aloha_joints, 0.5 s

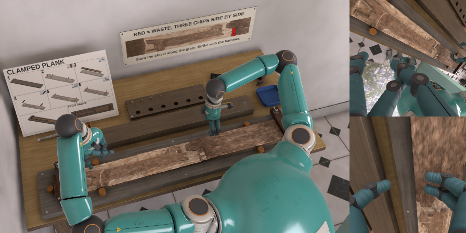R joints 128 68 -81 123 103 -86 -75, 429 -126 70, 4 -2 -100, -92 39 -5, 54, tips 0 -36 135, 12 35 135, -12 34 135. L joints 120 101 -56 94 -49 104 -46, 448 330 261, 2 -42 -91, 14 -90 42, 0, tips 0 -21 142, 12 -74 147, -12 8 151. Torso joints 337. Base. Camera -308 624 1376, 51 -39 -77, -61 -80 0
[2.090, 1.767, -0.982, 1.645, -0.859, 1.808, -0.800, 0.00, 0.000, -0.021, 0.142, 0.012, -0.074, 0.147, -0.012, 0.008, 0.151, 2.234, 1.188, -1.415, 2.149, 1.792, -1.501, -1.301, 0.43, 0.000, -0.036, 0.135, 0.012, 0.035, 0.135, -0.012, 0.034, 0.135, 0.337, 0.000, 0.000, 0.000]

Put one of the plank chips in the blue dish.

[2.090, 1.767, -0.982, 1.645, -0.859, 1.807, -0.800, 1.00, 0.000, 0.074, 0.147, 0.012, -0.074, 0.147, -0.012, -0.074, 0.148, 2.314, 0.892, -1.413, 2.201, 1.797, -1.456, -0.990, 0.43, 0.000, -0.037, 0.135, 0.012, 0.036, 0.135, -0.012, 0.035, 0.135, 0.337, 0.000, 0.000, 0.000]
